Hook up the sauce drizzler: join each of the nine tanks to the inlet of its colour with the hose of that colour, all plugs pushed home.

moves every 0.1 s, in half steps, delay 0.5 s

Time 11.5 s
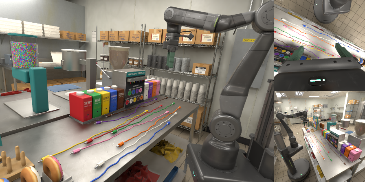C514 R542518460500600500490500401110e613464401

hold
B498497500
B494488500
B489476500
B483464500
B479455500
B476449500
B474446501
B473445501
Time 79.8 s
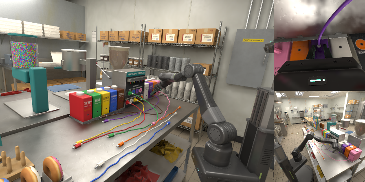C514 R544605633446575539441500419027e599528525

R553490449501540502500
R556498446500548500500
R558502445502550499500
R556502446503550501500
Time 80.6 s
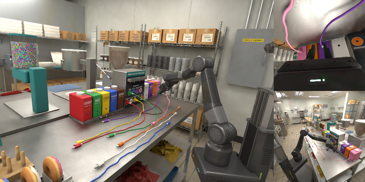C514 R561599618463574556416500445027e606514507

R554500447503548501500
R555498444504550500500
R557498443504552500500
R558502445502550499500
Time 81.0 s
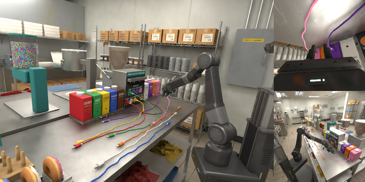C514 R572599606485573566403501477027e609509496

R557502443502550499500
R555502444502550499500
R547500450500544500500
R536500460500534500500
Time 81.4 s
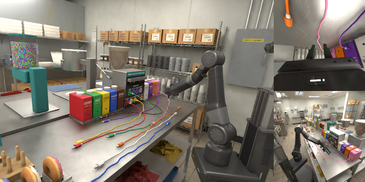C514 R584600595510572569401500514027e612506489

R520500477500520500500
hold
hold
hold
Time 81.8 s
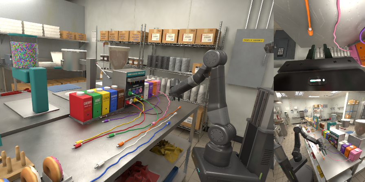C514 R596600583535571562413500549027e612504484

hold
hold
hold
R499500498
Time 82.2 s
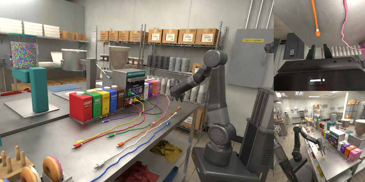C514 R600600579542571557420500560027e612504483

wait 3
R504522500
R510546502500502500500
R511556504
R508556503
R505546502
R503532501
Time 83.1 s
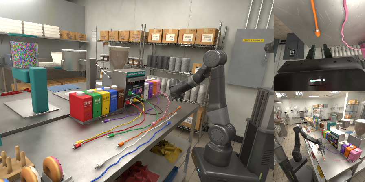C514 R600601579542571557420500560027e612504483

R500514500
R501502497
hold
R501498497500500500473
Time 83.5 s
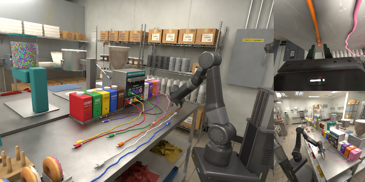C514 R602613580543571556420500561027e608507490

hold
hold
hold
hold
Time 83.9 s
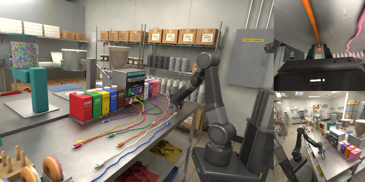C514 R602616580543571556420500560027e607508493

hold
hold
hold
R500472500
R498442501500498500500
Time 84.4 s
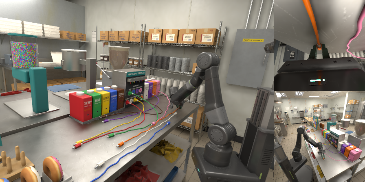C514 R602616580543571556420500560016e607508493

R494418510500490500500
R488406521502478499500
R481406534502468499500
R476416543500460500500
R473440549500454500500
R469462551500452500500
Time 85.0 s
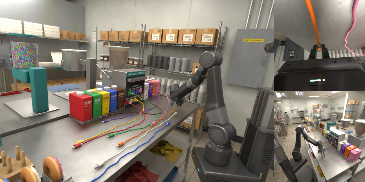C514 R601608581542571557419500559016e609507490

R467480552502452499500
R467494552501452502500
R468500553500452500500
R468500553500452500500
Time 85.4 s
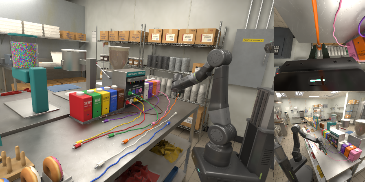C514 R596588591522571567405500531016e618503480

R467500552500454500500
R470500553502454499500
R467506554502454499500
R463514556500452500500
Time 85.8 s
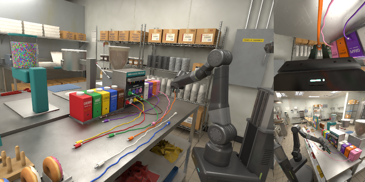C514 R590586601500571570400500500016e618503482

R460522560500450500500
R458526563500450500500
R457536566500454500500
R458544568500458500500
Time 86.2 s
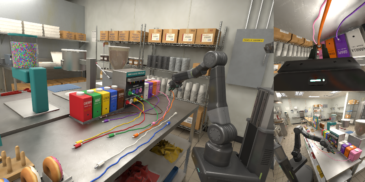C514 R582587616473571565408500461016e616507495

R461550557500470500500
R466550544501482502500
R471542528503490501500
R481532516
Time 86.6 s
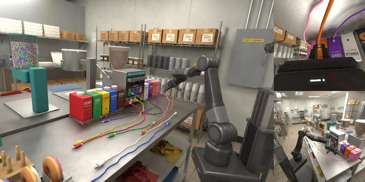C514 R573593630451571551427500431016e613516514

R489516505500500500500
R497506499
hold
hold
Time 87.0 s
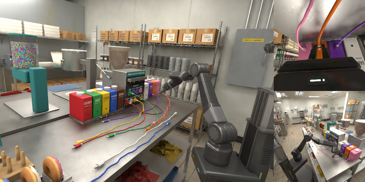C514 R565604641443571542440500420016e610528529

hold
hold
hold
R501496497
hold
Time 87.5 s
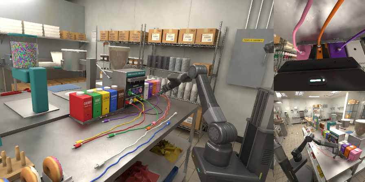C514 R563607642443571542440500420016e609530531

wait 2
R492494506
R482490513499498498500
R477490516
R478494515
R478496513
R478496513503500501500
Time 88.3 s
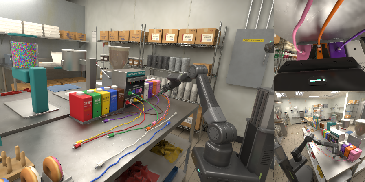C514 R564606642443571542440500420016e609529531

R477498516504500503500
R472498520505500506500
R470498521505500506500
R468498525506500508500
